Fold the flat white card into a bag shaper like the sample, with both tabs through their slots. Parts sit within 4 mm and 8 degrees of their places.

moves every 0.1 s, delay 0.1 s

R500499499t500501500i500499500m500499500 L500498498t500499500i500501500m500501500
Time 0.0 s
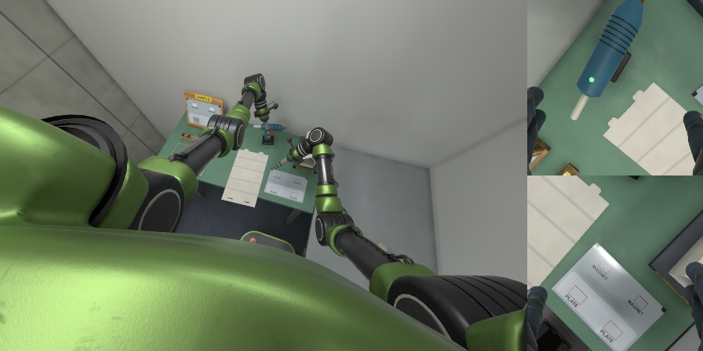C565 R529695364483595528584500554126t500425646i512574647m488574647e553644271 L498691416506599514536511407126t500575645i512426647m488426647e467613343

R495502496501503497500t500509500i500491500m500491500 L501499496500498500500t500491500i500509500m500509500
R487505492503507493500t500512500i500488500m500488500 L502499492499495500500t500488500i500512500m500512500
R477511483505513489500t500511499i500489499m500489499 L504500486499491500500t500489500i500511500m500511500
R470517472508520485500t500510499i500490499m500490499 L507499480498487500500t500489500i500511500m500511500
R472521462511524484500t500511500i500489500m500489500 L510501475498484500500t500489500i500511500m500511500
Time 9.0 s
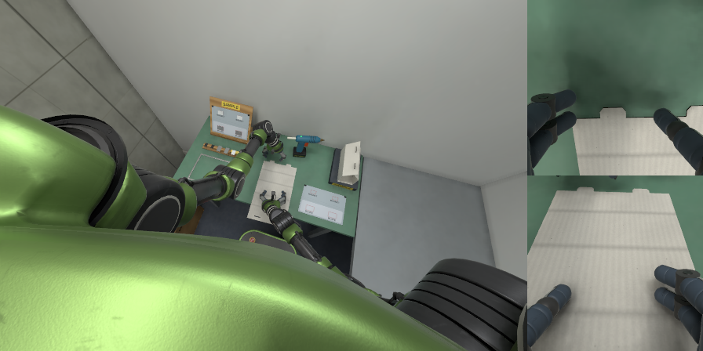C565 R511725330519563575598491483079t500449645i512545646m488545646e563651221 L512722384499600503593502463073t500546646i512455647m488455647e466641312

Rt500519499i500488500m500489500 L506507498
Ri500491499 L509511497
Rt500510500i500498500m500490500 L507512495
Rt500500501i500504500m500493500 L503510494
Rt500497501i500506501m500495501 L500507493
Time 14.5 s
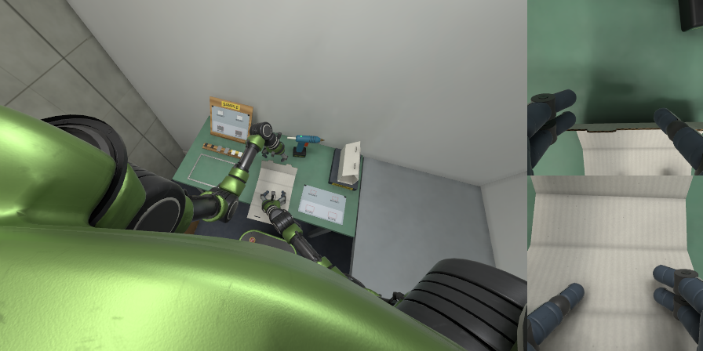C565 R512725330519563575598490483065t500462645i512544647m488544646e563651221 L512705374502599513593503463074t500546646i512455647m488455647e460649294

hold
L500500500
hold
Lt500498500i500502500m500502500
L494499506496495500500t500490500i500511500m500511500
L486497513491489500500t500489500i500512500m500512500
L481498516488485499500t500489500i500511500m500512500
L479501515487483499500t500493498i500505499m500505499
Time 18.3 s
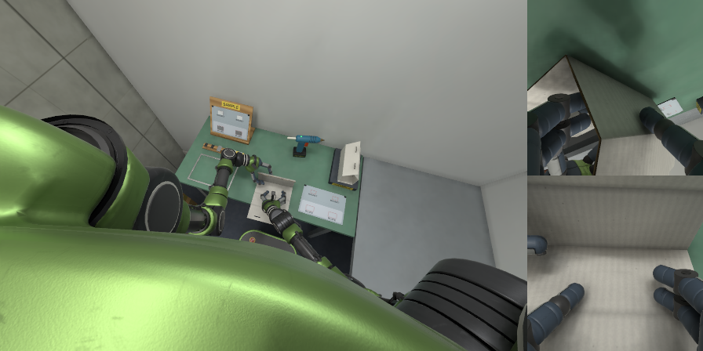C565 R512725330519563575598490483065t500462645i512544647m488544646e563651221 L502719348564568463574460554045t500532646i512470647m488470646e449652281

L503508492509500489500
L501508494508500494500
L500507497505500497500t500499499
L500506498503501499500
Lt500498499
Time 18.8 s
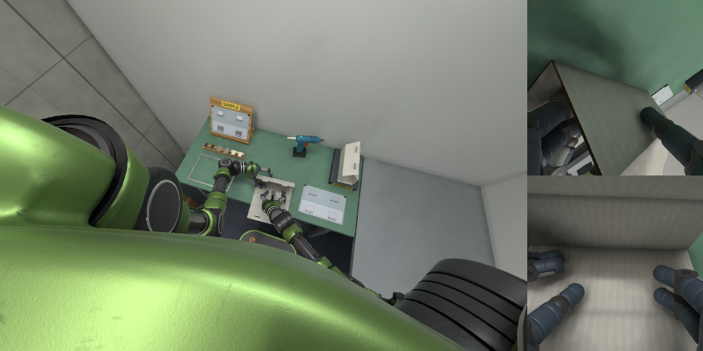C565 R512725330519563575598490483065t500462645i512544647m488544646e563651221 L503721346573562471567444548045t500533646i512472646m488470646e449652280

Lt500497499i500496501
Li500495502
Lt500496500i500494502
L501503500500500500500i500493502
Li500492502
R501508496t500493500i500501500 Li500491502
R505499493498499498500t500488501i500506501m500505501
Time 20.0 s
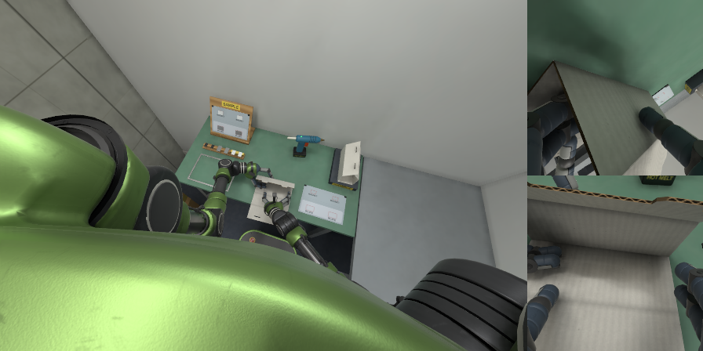C565 R514718324519561577598479493122t500429647i512569648m488569647e568649214 L503721346572563471568444548043t500531646i512473646m488470646e449652279

R495482474501487485500 Li500487502
R494484472501487485500 Li500486502
R494486471501487485500 Lt500498500
R493488470501488485500 Li500485502
R492490470501488484500
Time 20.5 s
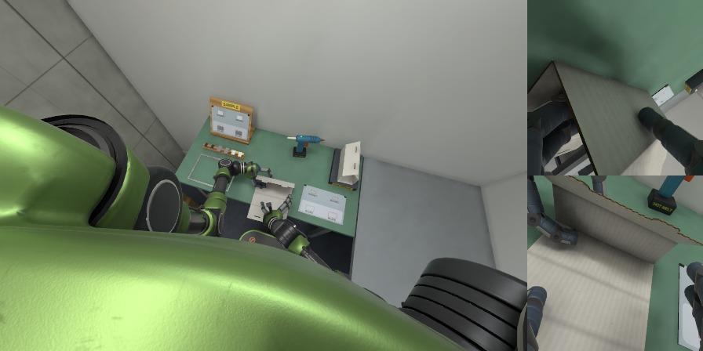C565 R512710312517556581589457511126t500425646i512574647m488574646e578646211 L503721346572563471568444548043t500531645i512472646m488470646e449652279

R491492471501487485500 Lt500499500i500484502
R492495473501487485500
R491497474501487485500 Li500483502
R491499477501487485500
R490501480500487485500 Li500482502
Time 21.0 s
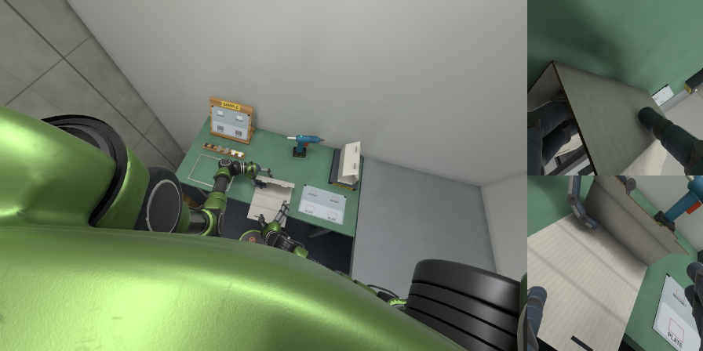C565 R508707300513551585573437527126t500425646i512574647m488574646e586645217 L503721346572563471568444548043t500531645i512472646m488470646e449652279

R490504485500487485500
R490506490500487485500 Li500481502
R491509496501487485500 Lt500499500
R492511501501488485500 Lt500500499i500480502
R494510504500491489500 Lt500500499
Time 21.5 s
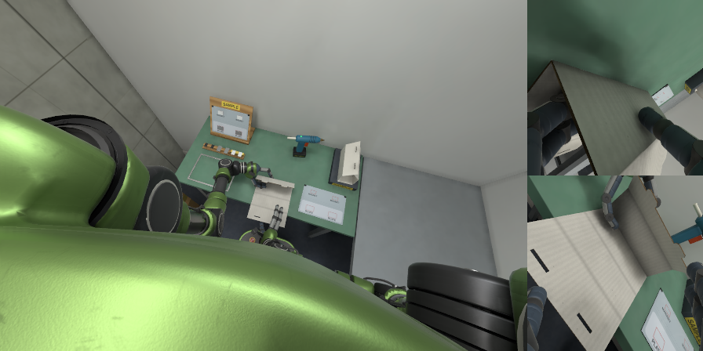C565 R504710295507547588550422538126t500425646i512574647m488574646e585646222 L503721346572563471568444548043t500531645i512472646m488470646e449652279

R498508506500495494500 Lt500501500i500479502
R501505507 Lt500500501
R502503508 Li500478502
R502501507
R501500506 Li500478502
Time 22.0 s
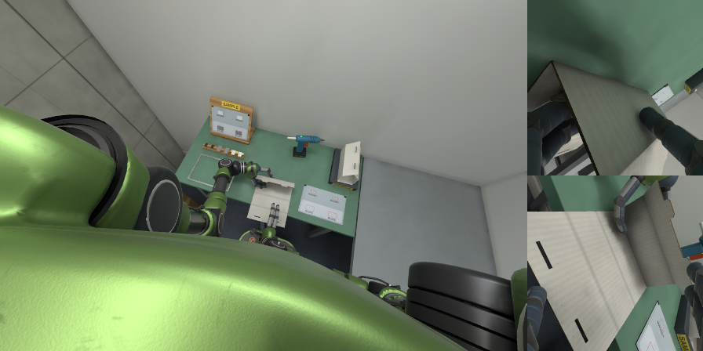C565 R503712298505547588541418541126t500425646i512574647m488574646e582647221 L503721346573563471567444548044t500532646i512471646m488470646e449652279

R501499505 Li500477502
R501498505
Rt500501500
Rt500501500 Lt500499499i500477501
hold
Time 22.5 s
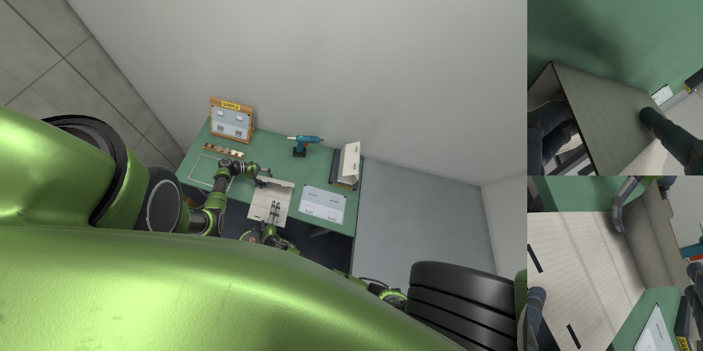C565 R504712299505547588541419541126t500424645i512574647m488574646e582647220 L503721346573563471567444548044t500532646i512471647m488470646e449652279

Rt500502501 Li500476501
hold
hold
Li500475501
R500500501
R500500502t500502501
Rt500503501 Lt500500501
Li500474501
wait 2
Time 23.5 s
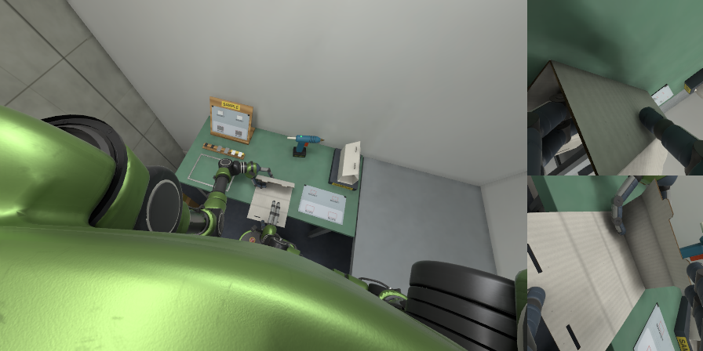C565 R504712300505547588541419541126t500424645i512574647m488574646e582647220 L503721346573563471567444548044t500532646i512471647m488470646e449652279

R499497502t500504502
R500493502 Lt500500499
R500488502 Li500473500
R500483503t500505502
R500477505
R501470509
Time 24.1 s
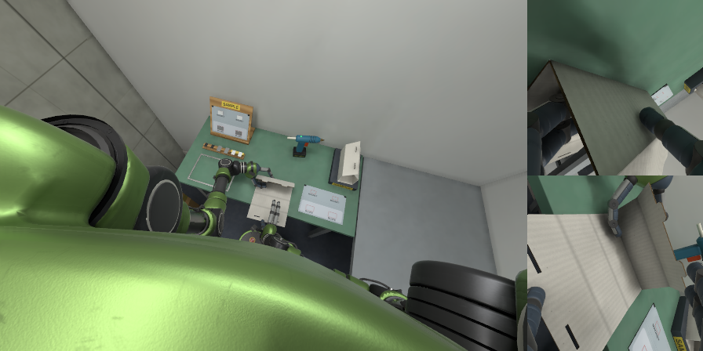C565 R504707300505548588541419542126t500423645i512574647m488574646e583647219 L503721346573563471567444548045t500532645i512470646m488470646e449652279

R503464515500500500500t500506502 Li500473500
R505460522498500500500t500506503
R506460531495498501500t500507503
R508462540493497502500t500508503 Li500472500
R510467548491496503500 Li500472501
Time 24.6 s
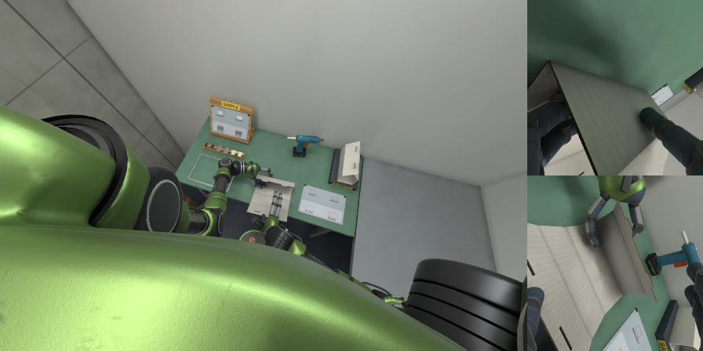C565 R506692308502553585541422547126t500423645i512574647m488574646e576648214 L503721346573563472567443547045t500532645i512470646m488470646e449652280

R511473553490496503500t500508503 Lt500499501
R512480553491497502500
R511486550492497502500
R510492544493497501500
R508495538494498501500t500501501
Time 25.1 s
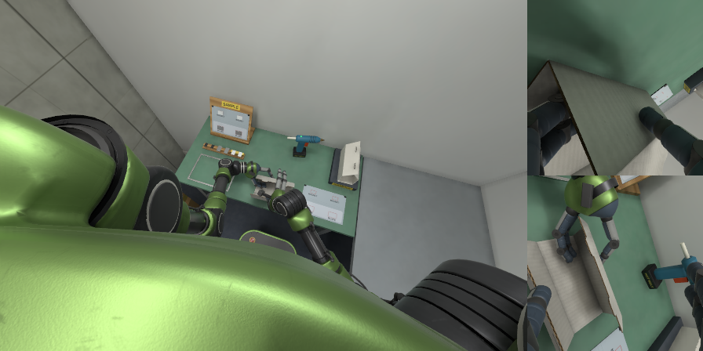C565 R510682328495566575541433561126t500429647i512574647m488574646e558652224 L503721346573562471567443548044t500531646i512470646m488470646e449652279

R507497532495498501500t500499500
R507499529496499501500
R506499527497499501500t500498499 Lt500500499i500472501
R506500526497499500500t500498499
R505501520498499500500t500498499
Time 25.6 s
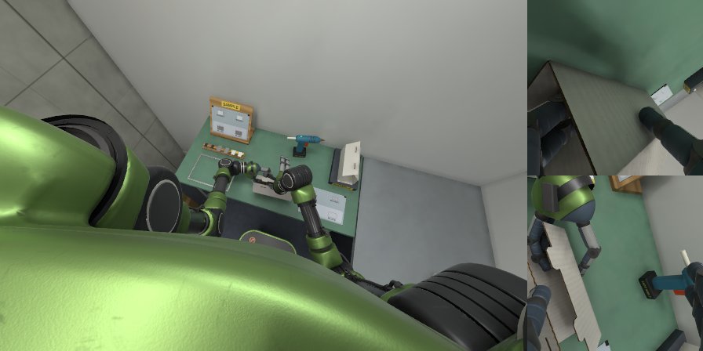C565 R514681342491571570541439568126t500427647i512574647m488574646e552653238 L503721346573562471567444548045t500532646i512470646m488470646e449652279

R503501514
R502501507500500500500t500499500
Rt500499500
R500500501500500500500 Lt500499500i500471501
hold
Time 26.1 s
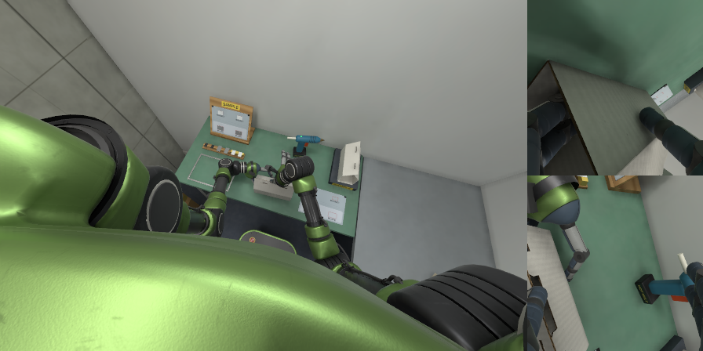C565 R515681347490572568541440569126t500425646i512574647m488574646e551652241 L503721346573563471567444548045t500532645i512470646m488470646e449652279

hold
R500500502t500500499
R500500505500500500500
R501500505
R500500504
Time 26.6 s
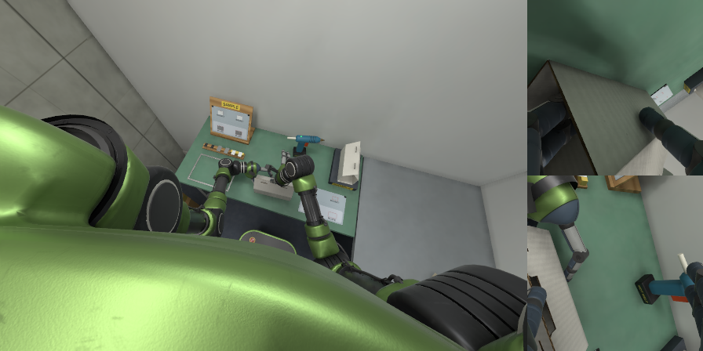C565 R515681348490573568541441569126t500424645i512574647m488574646e551652243 L503721346573563471567444548045t500532645i512470647m488470646e449652279

R500500502
Rt500501501
Rt500502501
hold
Rt500502501 Lt500499501
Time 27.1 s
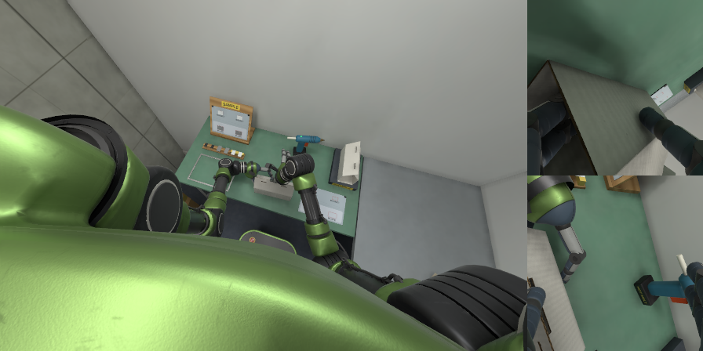C565 R515681349490573568541441569126t500424645i512574647m488574646e551652243 L503721346573563471567444548045t500532645i512470647m488470646e449652279

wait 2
R500501500
R500501501499499500500 Li500472500
R500502503 Lt500500499
R501503504
R501503504499500500500
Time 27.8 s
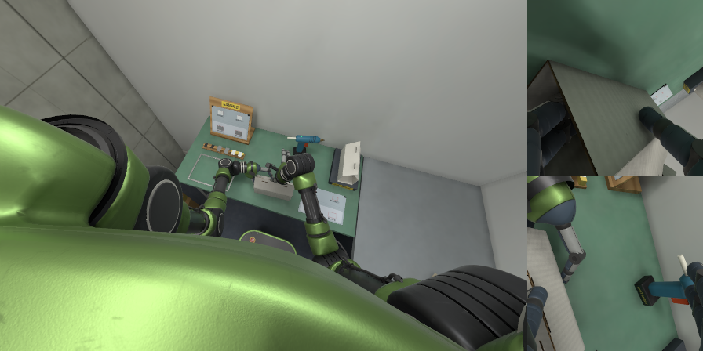C565 R515682349490573567540441570126t500426646i512574647m488574646e551652244 L503721346573562471567444548045t500531646i512470647m488470646e449652279

R501503503499500500500
R500502502
Rt500499500
hold
hold
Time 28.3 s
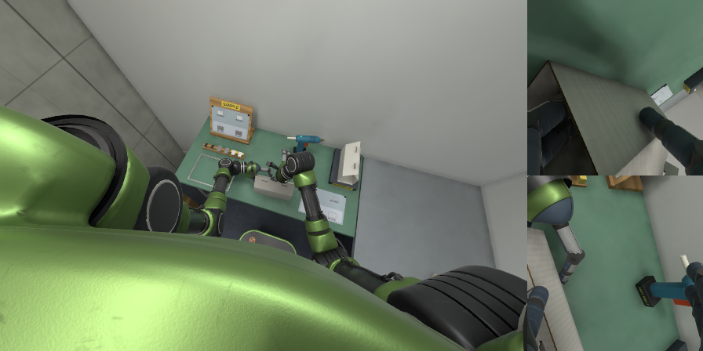C565 R515683351489574566540442571126t500426646i512574647m488574646e550652246 L503721346573563471567444548045t500532645i512470647m488470646e449652279

R500502501499499500500
R500504502t500498499
R500505503499499500500 L499506498499500500500
R500505503499500500500
R500505503499500500500t500497499 L499507498499500501500
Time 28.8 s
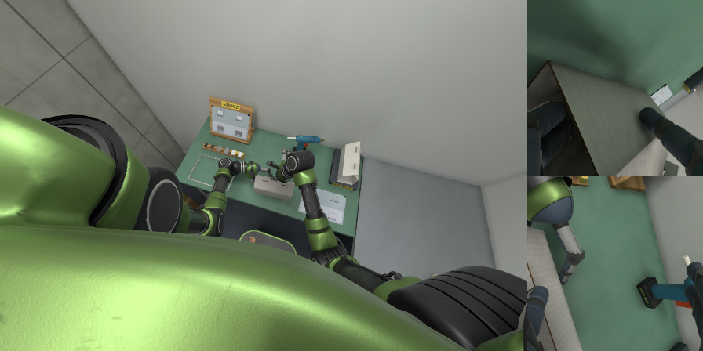C565 R516684352488575565540444572126t500426646i512574647m488574646e550652247 L503721346573562471567444548045t500532645i512470647m488470646e449652279

R500505503499499500500 L499507498499501501500
R500505503499499500500
R500505503499499500500t500497498 Li500471500
R500505503499500500500 L499506498500500500500
R500504503499500500500t500497498
